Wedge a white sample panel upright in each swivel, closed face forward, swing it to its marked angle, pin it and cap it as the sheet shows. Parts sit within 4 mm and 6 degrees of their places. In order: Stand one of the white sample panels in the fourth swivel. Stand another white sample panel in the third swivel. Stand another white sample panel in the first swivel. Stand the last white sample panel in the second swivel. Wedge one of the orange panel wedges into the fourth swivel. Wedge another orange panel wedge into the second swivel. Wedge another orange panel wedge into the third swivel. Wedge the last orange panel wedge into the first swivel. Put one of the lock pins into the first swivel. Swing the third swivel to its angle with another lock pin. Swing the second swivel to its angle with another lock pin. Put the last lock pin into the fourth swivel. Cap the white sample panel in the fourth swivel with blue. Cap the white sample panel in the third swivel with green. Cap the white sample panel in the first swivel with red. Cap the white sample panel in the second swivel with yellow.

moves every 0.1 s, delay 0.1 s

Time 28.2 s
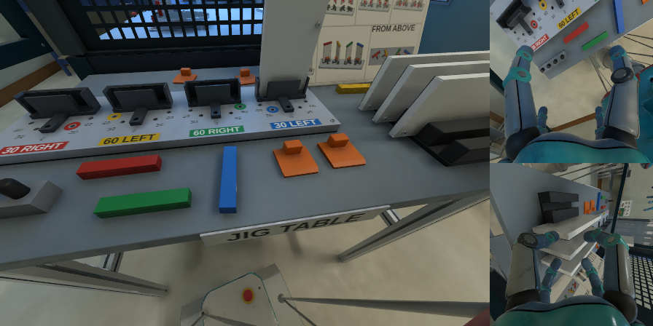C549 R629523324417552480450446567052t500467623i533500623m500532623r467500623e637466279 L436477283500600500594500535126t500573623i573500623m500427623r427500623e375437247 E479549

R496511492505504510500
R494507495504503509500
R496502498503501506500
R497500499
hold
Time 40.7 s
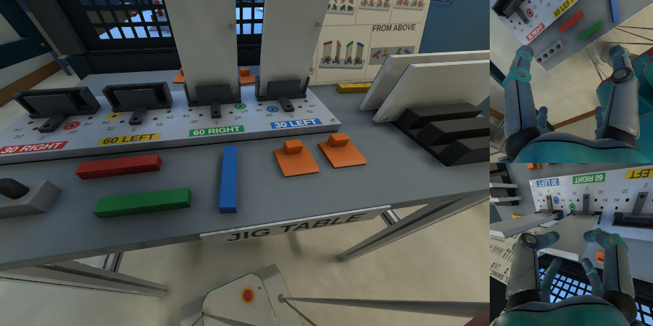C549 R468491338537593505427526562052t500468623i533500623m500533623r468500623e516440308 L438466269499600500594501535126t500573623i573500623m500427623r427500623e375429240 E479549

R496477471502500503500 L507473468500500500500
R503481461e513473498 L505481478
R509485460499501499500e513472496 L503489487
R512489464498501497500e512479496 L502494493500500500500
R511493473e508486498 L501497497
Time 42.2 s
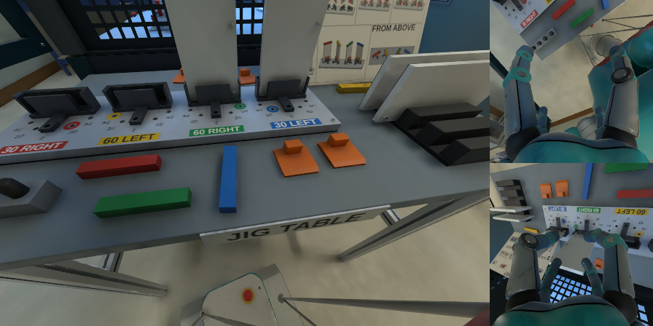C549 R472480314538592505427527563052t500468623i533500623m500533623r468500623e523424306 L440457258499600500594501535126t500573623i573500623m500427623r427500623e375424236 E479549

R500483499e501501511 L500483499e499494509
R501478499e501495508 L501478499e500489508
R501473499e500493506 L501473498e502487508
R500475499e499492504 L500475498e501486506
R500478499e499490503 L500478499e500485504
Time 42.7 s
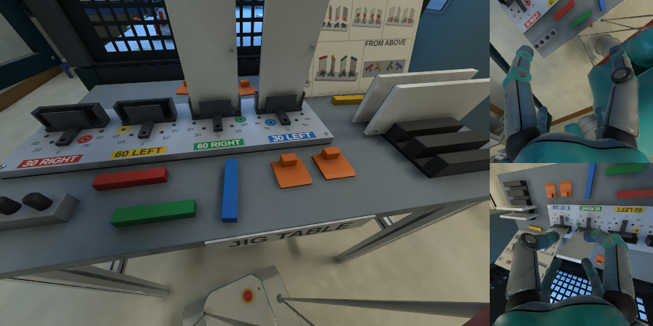C549 R472479314538592505427527563052t500468623i533500623m500533623r468500623e524432310 L440455258499600500594501535126t500573623i573500623m500427623r427500623e376428240 E479549

R500480499e499488502 L500480500e500485504
R501479499e499487502 L501479499e501485504
R501480499e499486501 L501480499e500485503
R500480499e499484500 L501480499e500485503
R500481499e499482500 L500480499e500485503
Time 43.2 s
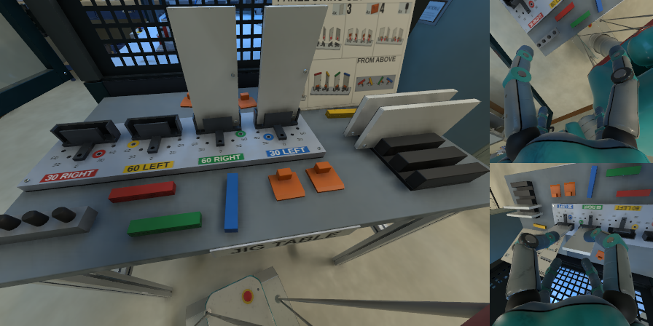C549 R472479314538592505427527563052t500468623i533500623m500533623r468500623e523435310 L440456258499600500594501535126t500573623i573500623m500427623r427500623e376430242 E479549

R500479499e499481499 L500479499e500485503
R501479499e499481499 L500480499e500485503
R501481499e500482500 L501481499e500486504
R500482499e500482500 L501481499e500486504
R500480500e499481500 L500480500e500486504
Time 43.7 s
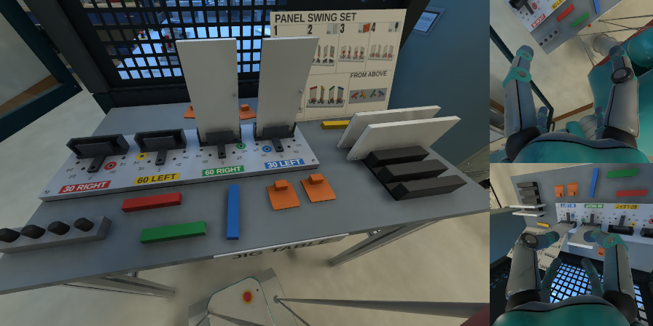C549 R472479314538592505427527563052t500468623i533500623m500533623r468500623e523435310 L440456258499600500594501535126t500573623i573500623m500427623r427500623e377432244 E479549

R500482499e500482500 L500482499e500487504
R501488499e500486501 L500488499e499492505
Le500498504
hold
hold
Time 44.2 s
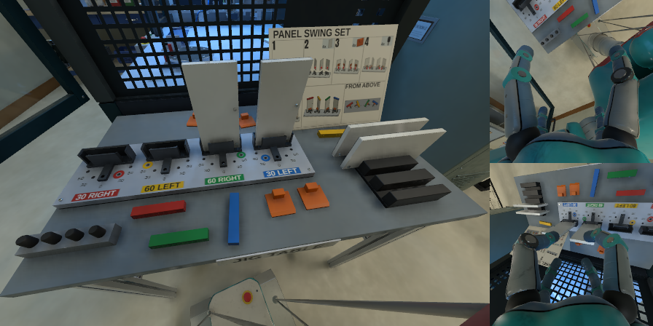C549 R472481314538592505427527563052t500468623i533500623m500533623r468500623e524436310 L440458258499600500594501535126t500573623i573500623m500427623r427500623e377436245 E479548

hold
hold
R505501501499499499500t500501500i499500500m500499500e504497501
R512506504497499499500t500508498i489500497m500490497r509500498e511493504
R523513508495500500500t500503500i497500500m500497500r502500501e522490509 L501499499
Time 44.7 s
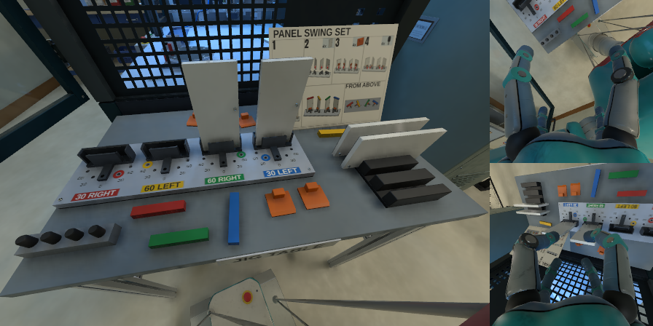C549 R474483315539592503427529562047t500470623i530500623m500530623r469500622e526435311 L440458258499600500594501535126t500573623i573500623m500427623r427500623e377435245 E479549

R533520511494500500500t500508497i488500496m500488497r511500497e531489511
R540524513494500500500t500498501i503500501m500502501r498500501e535489511
R543525513493500500500e538498514
R544525512494501501500e541506516
R545526511494501501500m500503501e543512516
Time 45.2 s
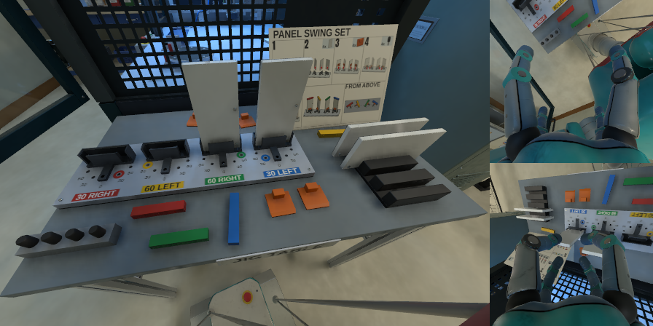C549 R495496322538592493427535558044t500471623i529500623m500528623r471500623e545432318 L440458258499600500594501535126t500573623i573500623m500427623r427500623e377435245 E479549

R546526511495500501500e543512513
R545526510496501502500
R545525509496501503500
R546525508496501503500
R546525507497501503500
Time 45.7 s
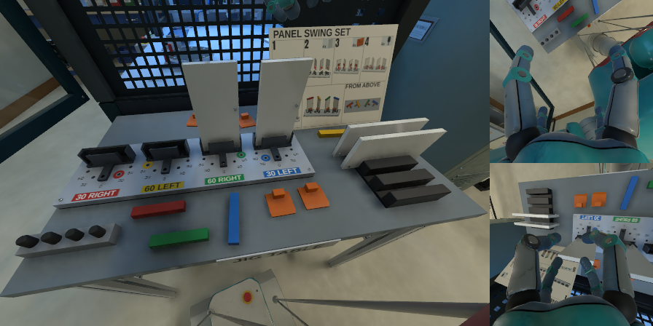C549 R519511327534593485426537556046t500471623i530500623m500529623r470500623e569440323 L440458258499600500594501535126t500573623i573500623m500427623r427500623e377435245 E479549

R546524506497501503500
R546524505498501504500
R547524504499501504500
R548524504499501505500
R547524503500501505500
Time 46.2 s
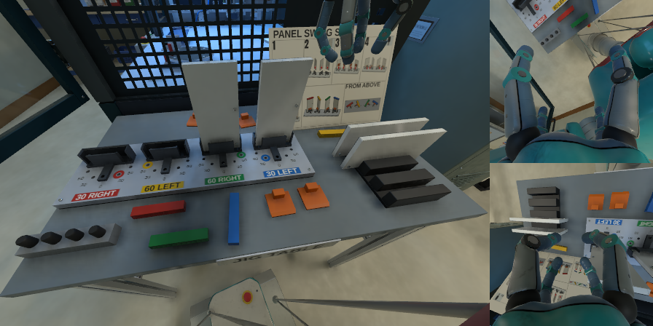C549 R544525330527595481424533557046t500471623i530500623m500529623r470500623e594447319 L440458258499600500594501535126t500573623i573500623m500427623r427500623e377435245 E479549

R547524502501501505500
R547523501501501505500
R548523500502501505500
R547523499503500505500
R547524499504500506500
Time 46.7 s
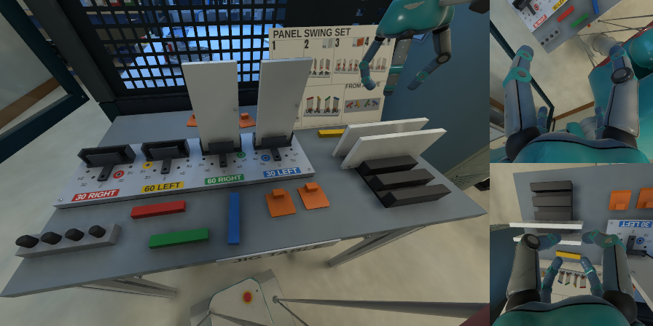C549 R569538331517597484422524559046t500471623i530500623m500529623r470500623e615451306 L440458258499600500594501535126t500573623i573500623m500427623r427500623e377435245 E479549

R547524498505500506500
R544525498507500506500
R538525498508500507500
R526522498507499507500
R514517499506498507500
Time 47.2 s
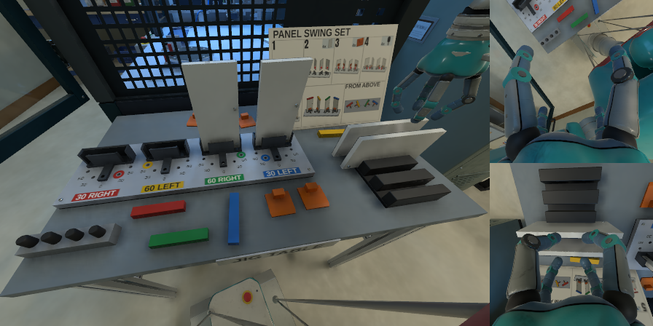C549 R590552330505600495420507560046t500471623i530500623m500529623r470500623e627453293 L440458258499600500594501535126t500573623i573500623m500427623r427500623e377435246 E479549

R505512499504499505500
R501506499503499503500
R499502499
hold
hold
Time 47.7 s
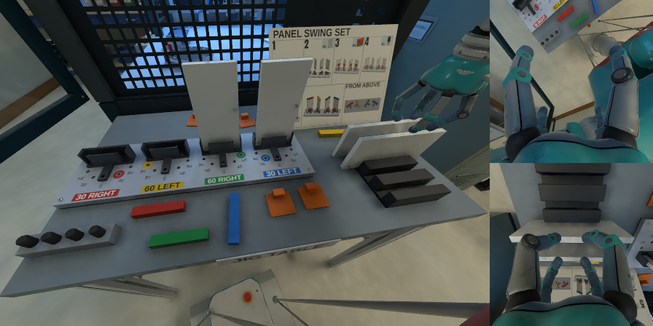C549 R591556330500600500419500558046t500471623i530500623m500529623r470500623e628453291 L440458258499600500594501535126t500573623i573500623m500427623r427500623e377435245 E479549

hold
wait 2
R501505498
R501513497500501501500e496504507
R501519497
R501521499
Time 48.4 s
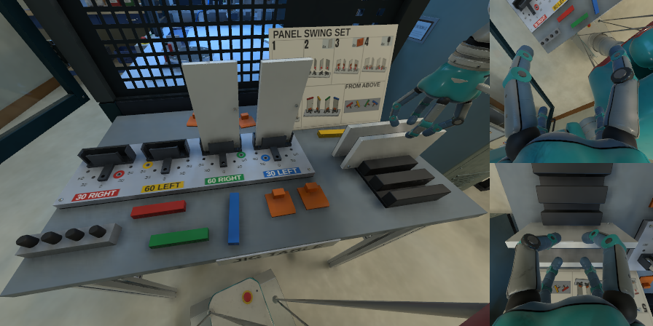C549 R591561329499600500419499559046t500471623i530500623m500529623r470500623e627455293 L440458258499600500594501535126t500573623i573500623m500427623r427500623e377435246 E479549

R501520499
R500517498
R501511497
R501505497
R501501498
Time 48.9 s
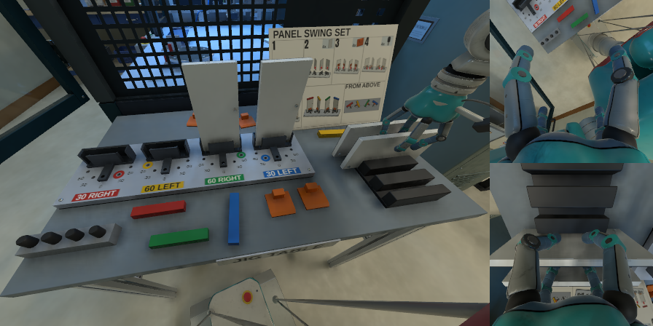C549 R592569328499600500419499559046t500471623i530500623m500529623r470500623e625459297 L440458258499600500594501535126t500573623i573500623m500427623r427500623e377435245 E479549

hold
R500499499
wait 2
Rt500506500i495500500m500495500r505500500 Lt500492500i491500500m500509500r509500500
Lt500488500i488500500m500512500r512500500
Rt500506500i495500500m500495500r505500500 Lt500489500i489500500m500511500r511500500
Rt500506500i495500500m500495500r505500500 Lt500491499i490500499m500510499r510500499
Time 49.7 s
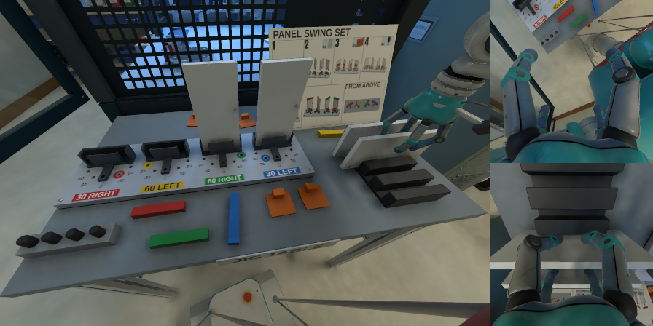C549 R592570328499600500419499559037t500476623i526500623m500526623r474500623e625459297 L440458258499600500594501535113t500563623i563500624m500437624r437500624e377435245 E479549

Rt500506500i495500500m500495500r505500500 Lt500494500i489500500m500511500r511500500
Rt500506500i495500500m500495500r505500500 Lt500495500i489500500m500511500r511500500
Rt500506500i495500500m500495500r505500500 Lt500495500i488500500m500512500r512500500
Rt500506500i495500500m500495500r505500500 Lt500493500i488500500m500512500r512500500
Rt500506500i495500500m500495500r505500500 Lt500492500i488500500m500512500r512500500
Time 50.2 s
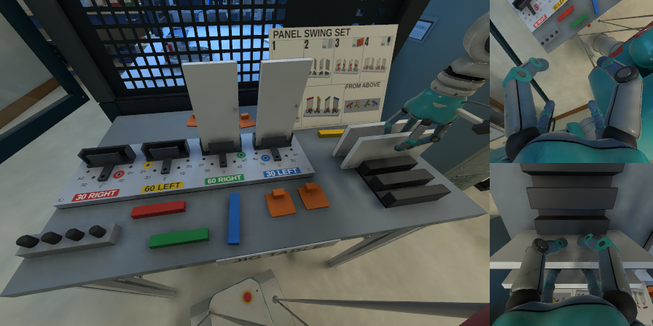C549 R592570328499600500419499559021t500485624i519500623m500519623r481500623e625459297 L440458258499600500594501535087t500553623i547500623m500453623r453500623e377435245 E479549

Rt500506500i495500500m500494500r505500500 Lt500492500i488500500m500512500r512500500
Rt500506500i495500500m500494500r505500500 Lt500492500i493500500m500507500r507500500
Rt500506500i494500500m500494500r505500500 Lt500491500i495500500m500505500r505500500
Rt500506500i494500500m500494500r506500500 Lt500488500i496500500m500504500r504500500
Rt500501499i494500500m500499499r506500500 Lt500497500i493500499m500507499r507500499
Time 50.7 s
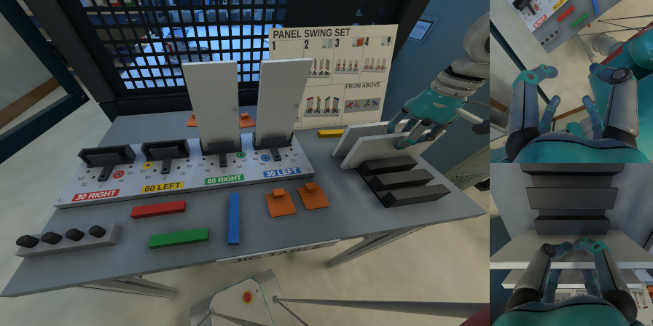C549 R592570328499600500419499559007t500493624i512500624m500512624r487500624e625459297 L440458258499600500594501535061t500540623i534500623m500466623r466500623e377435245 E479549

Ri494500500r501500500 Lt500487496i477500492m500523492r523500492
Ri493500499r500500499 Lt500497499i496500499m500504499r504500499
Rt500509495i490500494m500489495r512500494 Lt500486496i487500495m500513495r513500495
Rt500521487i475500480m500473482r529500480 Lt500502502i511500504m500489504r489500504
Rt500530477i464500464m500462467r539500465
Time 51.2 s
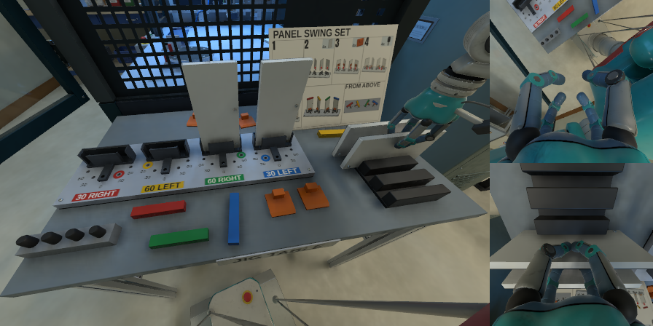C549 R592570328499600500419499559004t500493623i507500624m500510623r490500623e625459297 L440458258499600500594501535032t500526621i520500620m500480620r480500620e377435245 E479549

Rt500532473i462500459m500462463r539500461
Rt500531473
hold
R500494499m500463464 L503500501501500499500i501500500m500499500r499500500
R500487499 L508503504e502495499
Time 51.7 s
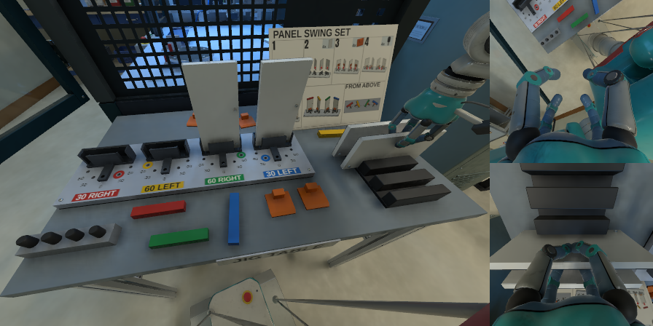C549 R592570328499600500419499559001t500494623i506500623m500508622r492500623e625459296 L440458258499600500594501535049t500532623i531500624m500469624r469500624e377436246 E479549

R500476499 L516508509502499498500e505487497
R500464499499501499500 L526512514503499498500e511481500
R492462495498505493500 L534516519504500498500e518484510
R478469490496512483500 L538520523505499498500e524494522
R464479487497520479500 L539522525506499497500e527501527
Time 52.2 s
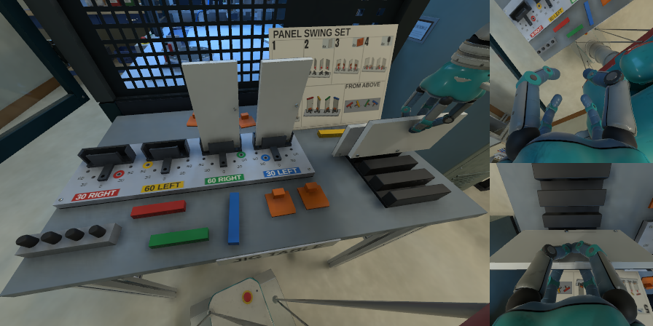C549 R590556328503600499421503562001t500494623i506500623m500508622r492500623e628453292 L451463265502600504593497536050t500532623i531500624m500469624r469500624e382429247 E479549

R453487487501527482500 L539522525506499497500
R448491486504530487500e458509542 L540522523506499498500
R448493486505532491500 L541522522507499498500
R449493488504534493500 L540521521508499497500
R448492489503535495500 L537520519508498497500
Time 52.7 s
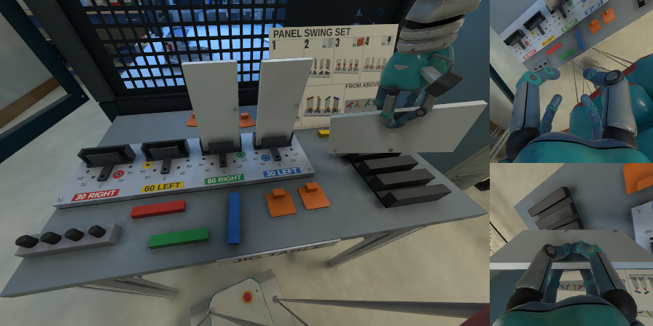C549 R564549320529595489469520593001t500494623i506500623m500508622r492500623e605458315 L475477280506598516592489537050t500532623i531500624m500469624r469500624e402431264 E479549

R449490489501535496500 L531517516506498498500
R450488489497535498500 L523512511504499498500
R451486488494534499500 L515507506503500498500
R452484488491533500500i462499459r538499462e476503509 L508503503503500499500
R454483489487532501500e480504507 L503501501
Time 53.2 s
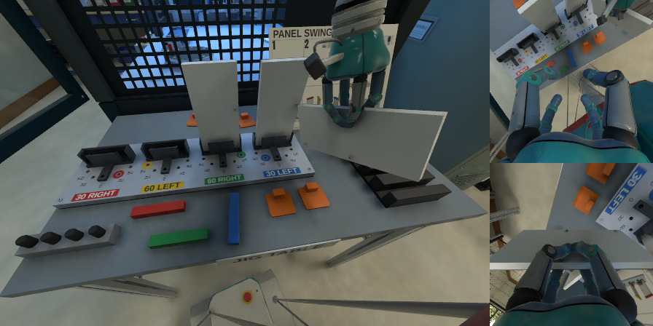C549 R536544313521592467532526591001t500494623i506500623m500508622r492500623e588461323 L488484287509596525591482537050t500532623i531500624m500469624r469500624e411433269 E479548

R456481489484531501500e485506505
R458479489481529502500
R460478490479526503500
R462477491476524504500i462499458m500464465r538499462
R465477491474522504500
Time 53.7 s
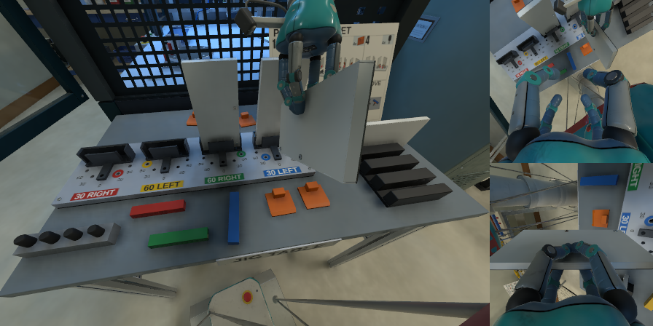C549 R513532308491574434570552549000t500494623i506500623m500508622r492500623e582467325 L488484287509596526591482537050t500532623i531500624m500469624r469500624e411433269 E479549

R468476492473519505500 L501499499
R470475493473517506500i462499458r538499462e500532497
R476478494475513506500i462499458r538499462e500538495
R484484496481509504500i462499458r538499462e501533494
R490490497488505503500i462499458r538499462e500524495
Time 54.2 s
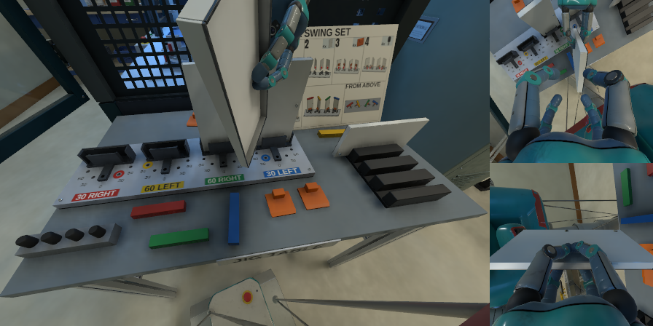C549 R496521304462535414572569496001t500494623i506500623m500508622r492500623e581483324 L488485287509596526591482537050t500532623i531500624m500469624r469500624e411434269 E479548

R494493497493503502500i462499458r538499462e501516496
R497496498496502501500i462499457r538498462e500509498 L500498499
Ri462499457r538498462e500504499
R500498499i462499457r538498462
Ri462498457r538498462
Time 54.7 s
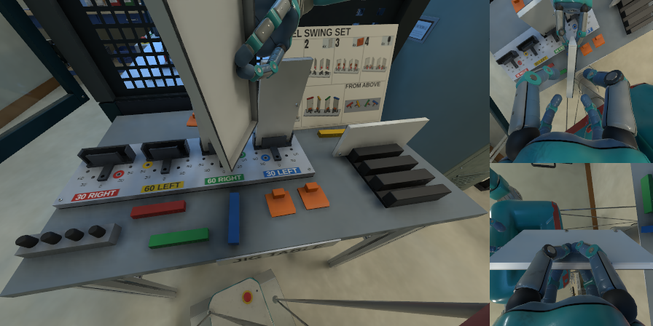C549 R494518304458525413570570486001t500494623i506500623m500508622r492500623e581488323 L488485287509596526591482537050t500532623i531500624m500469624r469500624e411433269 E479549

Ri462498457r538498462
Ri462498457r538498462
Ri462498457r538498462
Ri462498457m500464466r538498462
Ri462498457r538498462
Ri462498457r538498462 L500502501500501501500
Ri462498457r538498462 L500507503499503501500
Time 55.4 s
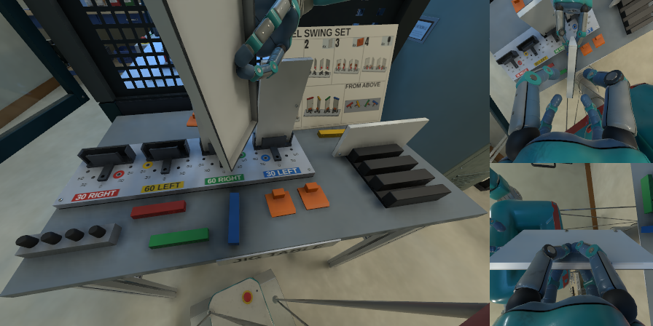C549 R494518304458525413570570486001t500494623i506500623m500508622r492500623e581488323 L488486287508596526591482537050t500532623i531500624m500469624r469500624e412434269 E479549

Ri462498457r538498462 L500513506499504501500
Ri462498457r538498462 L501519507500504501500
Ri462498457r538498462 L501520506500503501500
Ri462498456r538498462 L501518505
Ri462498456r538498462 L500514504
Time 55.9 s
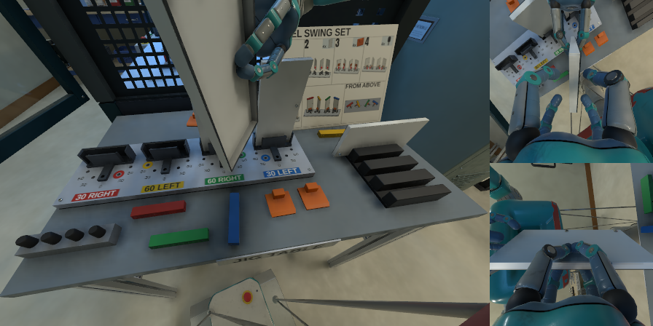C549 R494518304458525413570570486001t500494623i506500623m500508622r492500623e581488323 L488495291508597524594484532050t500532623i531500624m500469624r469500624e412440271 E479549

Ri462498456r538498462 L499508502
Ri462498456r538498462 L499503501
Ri462498456r538498462
Ri462498456r538498462
Ri462498456r538498462
Ri462498456m500464467r538498462
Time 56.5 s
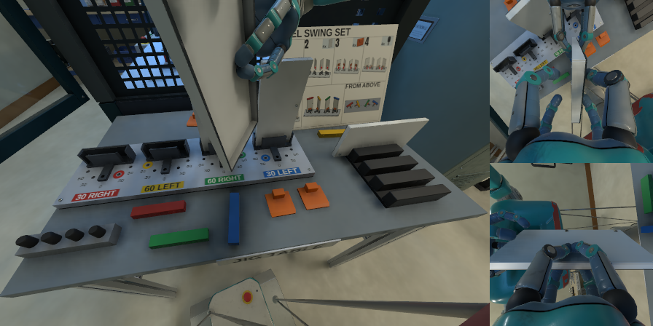C549 R494518304458525413570570486001t500494623i506500623m500508622r492500623e581488323 L488498292508597524594484532050t500532623i531500624m500469624r469500624e412441272 E479549

Ri462498456r538498463
Ri462498456r538498463
Ri462498456r538498463 Lt500495500i494500500m500506500r506500500
Ri462498456r538497463
Ri462498456r538497463 Lt500495500i494500500m500506500r506500500
Ri462498456r538497463 Lt500495500i494500500m500506500r506500500
Ri462498455r538497462 Lt500495500i494500500m500506500r506500500
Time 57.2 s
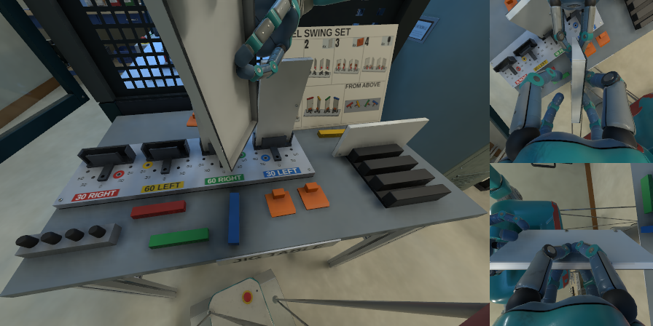C549 R494518304458525413570570486000t500494623i506500623m500508622r492500623e581488323 L488498292508597524594484532040t500527623i526500624m500474624r474500624e412441272 E479549

Ri462498455r538497462 Lt500495500i494500500m500506500r506500500
Ri462498456r538497463 Lt500495500i494500500m500506500r506500500
Ri462498456r538497463 Lt500495500i494500500m500506500r506500500
Ri462498455m500465468r538497463 Lt500495499i494500499m500506499r507500499
Ri461498455r538497463 Lt500495500i493500499m500507499r507500499
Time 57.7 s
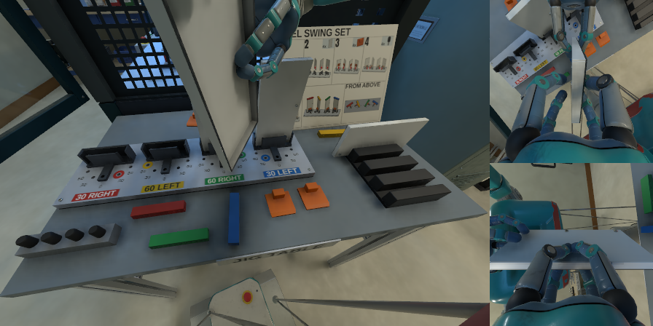C549 R494518304458525413570570486001t500494623i506500623m500508622r492500623e581488323 L488498292508597524594484532022t500519623i517500624m500483624r483500624e412441272 E479549

Ri461498455r538497463 Lt500495500i494500500m500506500r506500500
Ri462498455r538497463 Lt500501500i495500500m500505500r505500500
Ri462498455r538497463 Li495500500m500505500r506500500
Ri461498455r538497463 Li494500500m500506500r501500500
Ri461498455r538497463 L500499499i494500500m500506500r501500499
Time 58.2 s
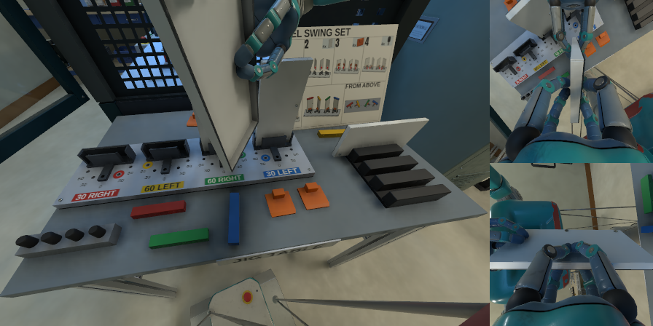C549 R494518304458525413570570486001t500494623i506500623m500508622r492500623e581488323 L488498292508597524594484532013t500517623i510500624m500490624r490500624e412441272 E479549

Ri461498455r538497463 Lt500493497i490500494m500510494r512500493
Ri461498455r538497463 Lt500481489i474500479m500526479r529500479
Ri461498455r538497463 Lt500473481i464500462m500536462r540500463
Ri461498455r537497463 Lt500477483i463500459m500537459r540500459
Ri461498455r537497463 Lt500480485
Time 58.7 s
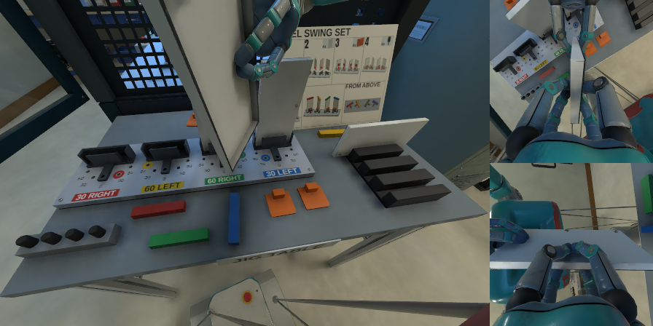C549 R494518304458525413570570486001t500494623i506500623m500508622r492500623e581488323 L488498292508597524594484532001t500508619i506500622m500494622r492500623e412442272 E479549

Ri461498455m501465469r537497463 Lt500481486i464500461m500536461r539500460
R500499499i461498455m501465469r537497463
Ri461498454m501465469r537497463 Li464499461
Ri461498454m501465469r537497463
Ri461498454m501465469r537497463
Ri461497454m501465469r537497463 L501496498i464499461r539499459
Ri461497454m501465469r537497463 Li464499461r539499459
Ri461497454m501465469r537497463 Li464498461r539498459
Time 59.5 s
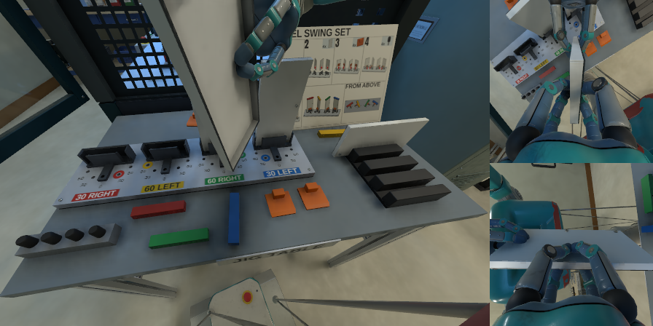C549 R494518304458525413570570486001t500494623i506500623m500508622r492500623e581487323 L488498292507597524594485532001t500508619i506500622m500494622r492500623e412441272 E479549

Ri461497454m501465469r537497463 L501497499i464498461r539498459
Ri461497454m501465469r537497463 Li464498461r539498459
R500498499i461497454m501465469r537497463 Lt500482487i464498461r540498459
Ri461497454m501466470r537497464 Li464498461r540498459
Ri461497454m501466470r537497464 Li464497461r540498458
R500499499i461497454m501466470r537497464 Li464497461r540498458
R500500499500500500500t500527478i464497462m501469476r534497470 Li464497461r540497458
Rt500513492i481498487m500486492r516498490 Li464497461r540497458
Rt500499500i501500500m500501500r499500500 Li464497461r540497458
Rt500498500i502500500m500502500r498500500 Lt500483488i464497461r540497458
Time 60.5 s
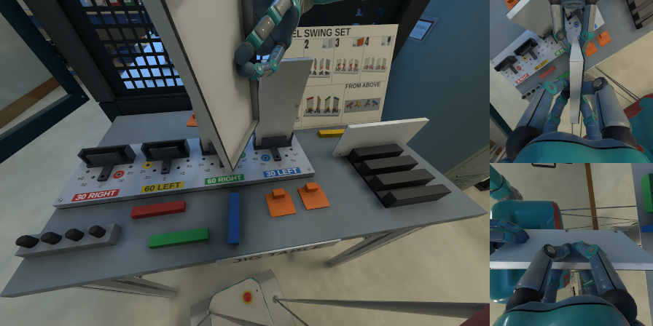C549 R494518304458525413571569486001t500494623i506500623m500509622r492500623e581487323 L488498292507597524594485532001t500508619i506500622m500494622r492500623e412441272 E479549

Rt500497500i503500500m500503500r498500500 Li464497460r540497457
Rt500497499i503500499m500503499r497500499 Li464497460r540497457
Rt500489499i511500499m500510499r490500499 Li464497460r540497457
Rt500481500i518500500m500521500r480500499 Lt500483489i464497461r540497457
R500498499t500480500i521500500m500528499r473500498 Lt500484489i464497461m501536460r540497457
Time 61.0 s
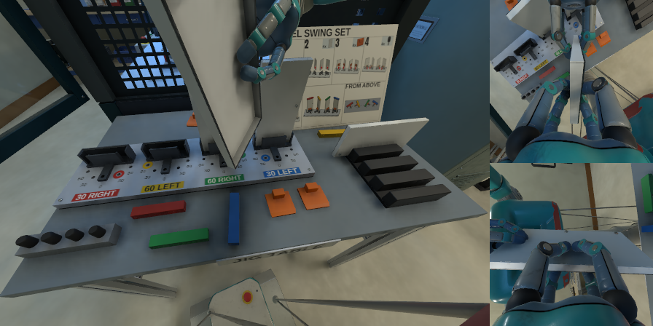C549 R494518304458525413571570486019t500485623i514500622m500517622r484500623e581488323 L488498292508597524594484532001t500508619i506500622m500494622r492500623e412441272 E479549

Ri515500501m500519500r485500500 Li464496460r540497456
Rm500505501r495500501 Li464496460r540497456
Rm500497501 Li464496460r540497456
Li464496461r540497456
R503498501i501500500m500497500 Lt500485490i464496461r540496456
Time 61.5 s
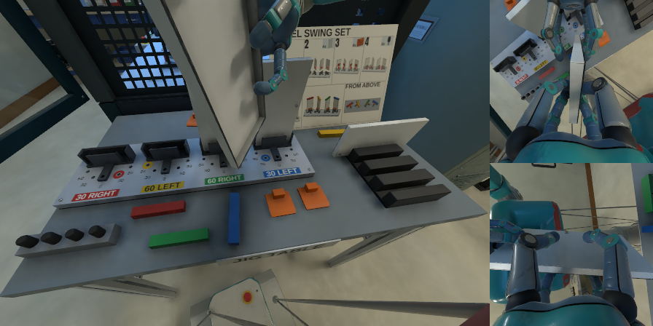C549 R494518304458525413570570486054t500468623i532500623m500535623r466500623e581487323 L488498292508597524594484532001t500508619i506500622m500494622r492500623e412441272 E479549

R507498504e505503498 Li464496461r540496456
R509497509e505507497 Li464496460r540496455
R510495513e503508497 Li464496460r540496455
R509494513e501506498 Li464496460r540496455
R507495511e501505498 Lt500486491i464496461r540496455
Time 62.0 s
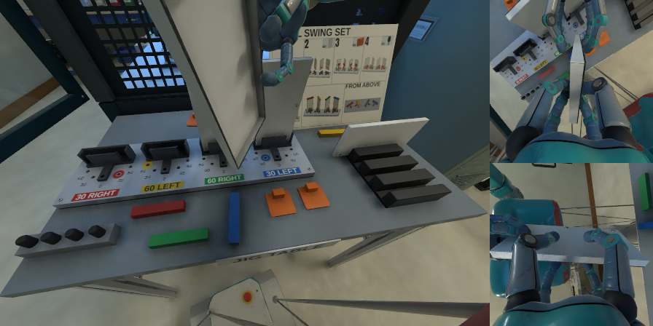C549 R498516308458525413570570486052t500468623i533500623m500533623r467500623e583490321 L488498292508597524594484532001t500508619i506500622m500494622r492500623e412441272 E479549

R504497507e499505499 Li464495461r540496455
R502497504e498505499 Li464495461r540496455
L496499502500496500500i464495461r540496455
L489501505499492500500i464495460r540496454
R501499499 L478503512496484500500i464495460r540496454
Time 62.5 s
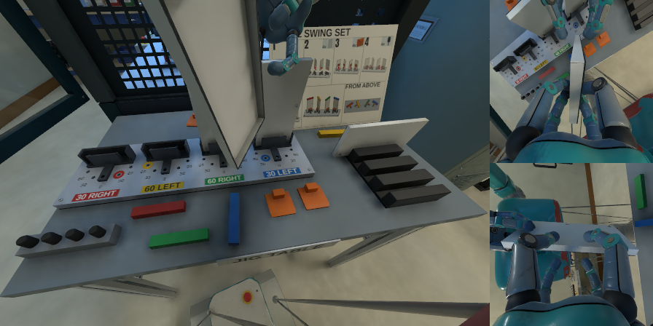C549 R499516312458525413570570486052t500468623i533500623m500533623r467500623e583492321 L487498292508597524593484534001t500508619i506500622m500494622r492500623e412441272 E479549

L468505518495476500500i464495460r540496454
L460507522494471500500t500487492i464495461m501537460r540496454
L456508523494468500500i464495461m501537460r540496454
L454508523495467500500i464495461m501537460r540496454
L454509522495467500500i464495460r540496453
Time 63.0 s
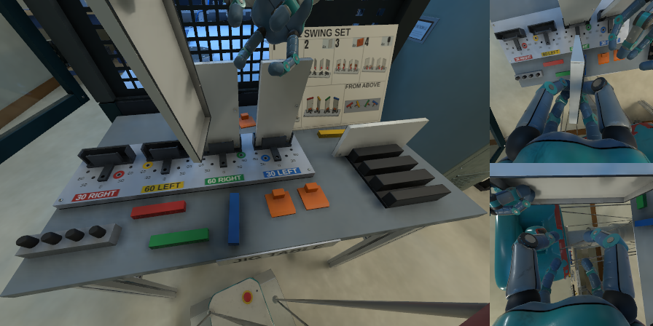C549 R499516312458525413571570486052t500468623i533500623m500533623r467500623e583492321 L467502304498599515564490576001t500508619i506500622m500494622r492500623e400445268 E479549

L453508522496466499500i464495460r540495453
L452508522497466499500t500488492i464495460m501537459r540495453
L451508521497467499500i464494460m501537459r540495453
L451509520497467498500t500488493i464494460m501537459r540495453
L450509519498467498500i464494460m501537459r540495453
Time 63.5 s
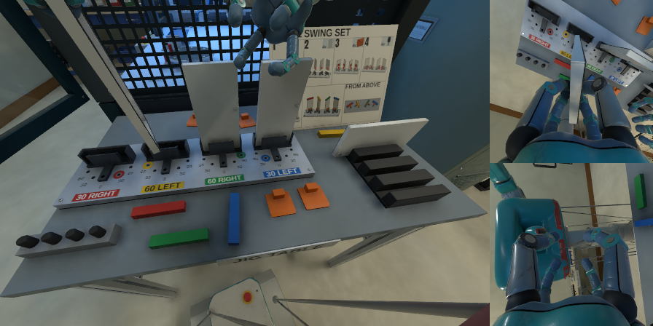C549 R499516312458525413571570486052t500468623i533500623m500533623r467500623e583492321 L440508316494600505506496600001t500508619i506500622m500494622r492500623e390450264 E479549

L450508519499467499500i464494460m501537459r540495453
L450509518500467499500i464494460m501537459r541495452
L451510517501467498500i464494460m501537459r541495452
L455511514501467498500t500489493i464494460m501537459r541495452
L461512512501469498500i464494460m501537459r541495452
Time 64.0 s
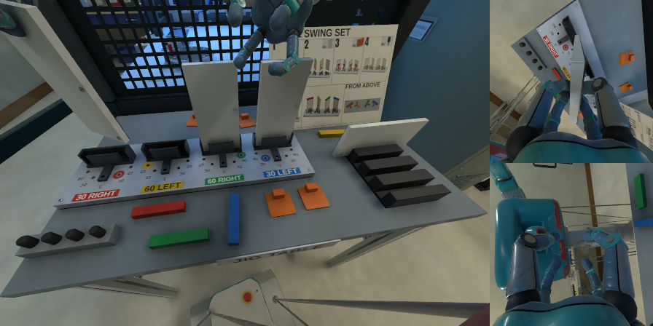C549 R499516312458525413571570486052t500468623i533500623m500533623r467500623e583492321 L413514326497600500447498585001t500509620i506500622m500494622r492500623e384455260 E479549

L474512508500476498500i464494460m501537459r541495452
L487511504499483498500t500489494i464494460m501537459r541495452
L496507501500489498500i464494460m501537459r541495452
L499504499500494499500i464494461m501537459r541495452
Li464493461m501537459r541495452
